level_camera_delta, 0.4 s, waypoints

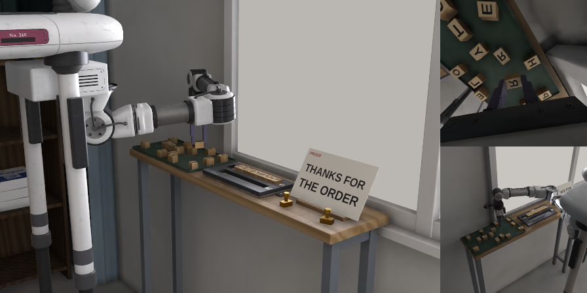R -77 496 2002, 0 100 0, 97 0 23, 31. Base. Camera 564, 0 25 97, 100 0 0

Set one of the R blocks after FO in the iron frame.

R592494364500466500470 B500500500
